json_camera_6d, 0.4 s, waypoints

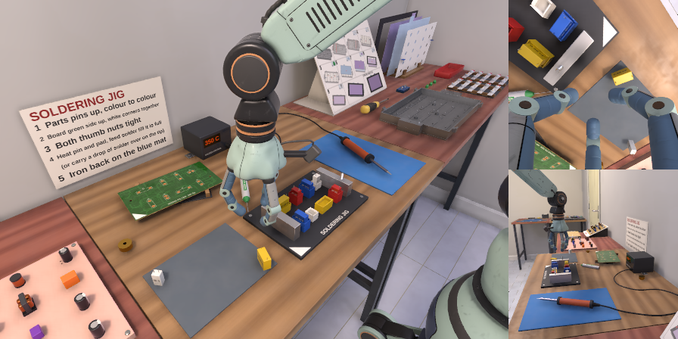R 5 70 538, 2 83 56, -52 48 -70, 41, tips 0 -28 147, 25 14 147, -24 14 147. Base. Camera 1269, -2 -83 -56
{"arm": {"position": [0.005, 0.070, 0.538], "rotation": [0.854, 0.278, -0.440, -0.520, 0.483, -0.704], "gripper": 0.041, "thumb": [0.000, -0.028, 0.147], "index": [0.025, 0.014, 0.147], "middle": [-0.024, 0.014, 0.147]}, "base": [0.000, 0.000, 0.000]}

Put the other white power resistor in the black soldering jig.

{"arm": {"position": [-0.143, 0.115, 0.484], "rotation": [0.977, 0.103, -0.184, -0.211, 0.541, -0.814], "gripper": 0.041, "thumb": [0.000, -0.028, 0.147], "index": [0.025, 0.014, 0.147], "middle": [-0.024, 0.014, 0.147]}, "base": [0.000, 0.000, 0.000]}
